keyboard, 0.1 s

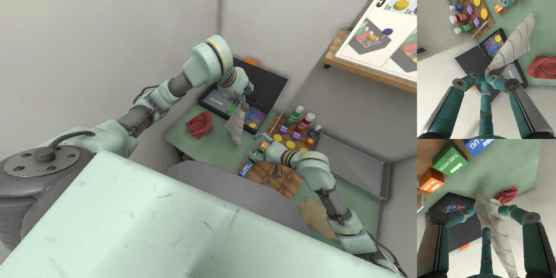R 206 571 291, -44 64 63, -80 -60 5, 49, tips 0 -33 147, 28 16 146, -28 16 147. L 120 372 402, 48 77 41, -48 63 -61, 0, tips 0 5 147, 7 -6 148, -3 -4 147. Base. Head 22 60. Camera 1526, 0 87 50, 100 0 0

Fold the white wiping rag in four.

R> d3 r2 w3 q1 j2 L> a1 i2 e3 j1 z30
